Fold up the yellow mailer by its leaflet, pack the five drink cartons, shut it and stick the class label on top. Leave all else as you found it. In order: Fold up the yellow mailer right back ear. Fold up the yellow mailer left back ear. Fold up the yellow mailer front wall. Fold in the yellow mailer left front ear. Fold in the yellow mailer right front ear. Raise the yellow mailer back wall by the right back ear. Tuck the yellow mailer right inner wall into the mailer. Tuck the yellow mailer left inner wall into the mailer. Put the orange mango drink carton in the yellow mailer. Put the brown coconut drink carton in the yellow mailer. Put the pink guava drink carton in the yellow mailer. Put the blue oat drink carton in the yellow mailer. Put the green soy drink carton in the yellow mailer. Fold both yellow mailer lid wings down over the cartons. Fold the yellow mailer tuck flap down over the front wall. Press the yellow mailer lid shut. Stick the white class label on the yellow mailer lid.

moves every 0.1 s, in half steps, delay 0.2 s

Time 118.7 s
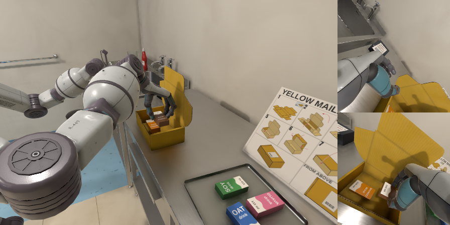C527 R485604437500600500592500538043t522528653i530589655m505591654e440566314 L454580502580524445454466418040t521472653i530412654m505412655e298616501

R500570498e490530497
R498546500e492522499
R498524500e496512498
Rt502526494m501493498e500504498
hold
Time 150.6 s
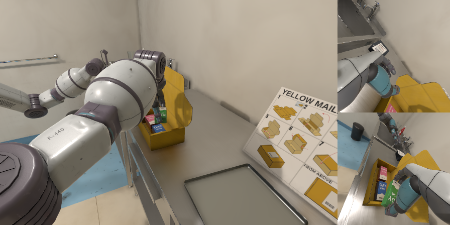C527 R488590433517599501491500600090t521504654i530614655m505614654e442555309 L454580502580524445454466418040t521472653i530412654m505412655e298616501

R518550585502472498500
R511538545500484498500
R505512514
hold
hold
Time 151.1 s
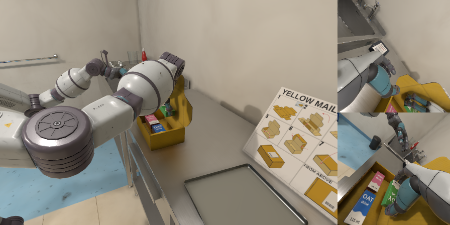C527 R492599455515599505464500593090t520504654i530614655m505614654e441558333 L454580503580524445454465418040t521472653i530412654m505412655e298616501

hold
hold
R500502502t502527499
R500500502
hold
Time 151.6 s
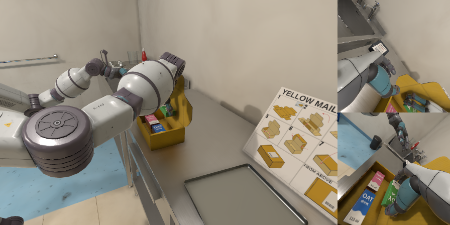C527 R492599454516599506465500594090t521504654i530614655m505614654e441558333 L454580503580524445454466418040t521472653i530412654m505412655e298616501

hold
hold
hold
R500530500
R500558500
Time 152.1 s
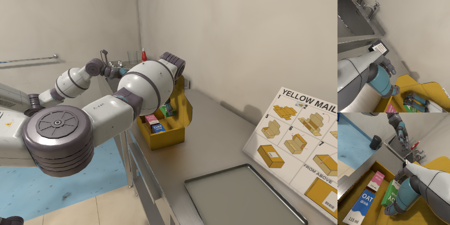C527 R492599454516599506465500594090t521504654i530614655m505614654e441558333 L454580502580524445454466418040t521472653i530412654m505412655e298616501

R500574500
R502566500502500498500e494528498
R500566500e494526498
R500560498
R498550498
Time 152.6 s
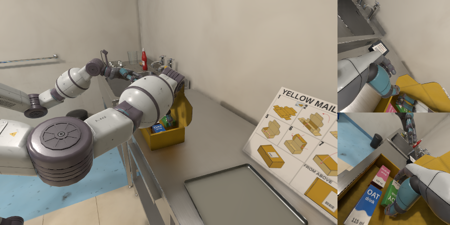C527 R493616455516598506465500594090t522504654i530614655m505614654e439566333 L454580502580524445454466418040t521472653i530412654m505412655e298616501

R500534500500500500500
R500516502
R500506500
Rt500527499
hold
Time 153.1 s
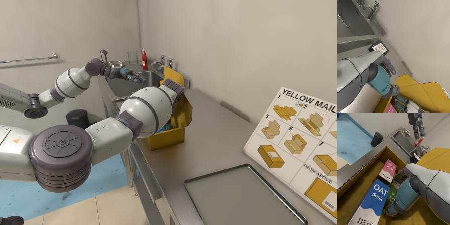C527 R492624454516598506465500594090t521504654i530614655m505614654e438570334 L454580502580524445454466418040t521472653i530412654m505412655e298616501

Rt500521500i500488501m501492500
R500500500t500507500i500496500m500497500
Rt500499500i500501500m500501500
hold
R500498500i500501500m500501500
R500480500t500500501m500501500
R500456500t500498500i500503500m500503500
R498426500t500497500i500504500m500503500
R494408498t500496500m500504500e513454491
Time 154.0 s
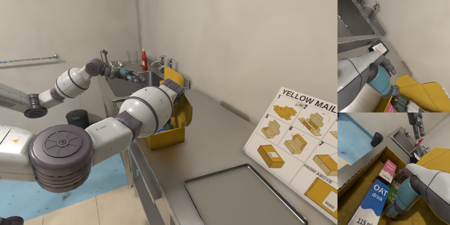C527 R493621454516598506465500594095t521501654i530616655m505616654e438568333 L454580502580524445454466418040t521472653i530412654m505412655e298616501

R487400493t500497500e515448483
R479408489t500498500
R483446493
R494480496
hold
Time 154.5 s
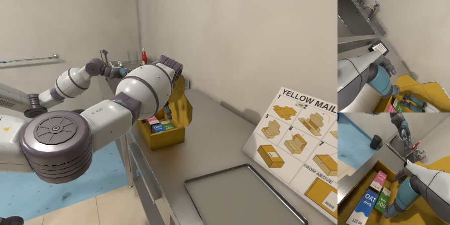C527 R489598453517598506465500594104t521497654i530620655m505621654e441558329 L454580502580524445454466418040t521472653i530412654m505412655e298616501

R502502502
R500498496502504500500m501498500
R493488462512524501500t500503499i500497499m501494500
R487478427524544502500t500507499i500493499m500491500
R483472405532554504500t500509499i500491499m500490500
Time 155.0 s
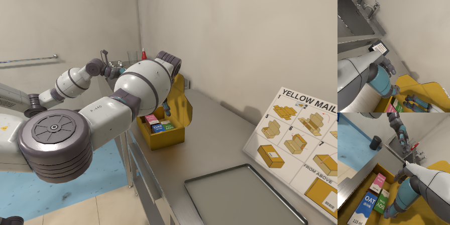C527 R488596451517598508472497596102t521497654i530619655m506618654e441559323 L454580503580524445454465418040t521472653i530412654m505412655e298616501

R479470403534556506500t500510500i500490500m500489500
R478472409534556506500t500510500i500490500m500489500e465516346
R478474415532556504500t500511500i500489500m500489500e458516363
R478474415532556504500t500511500i500489500m500489500
R480472413532556506500t500511500i500489500m500489500
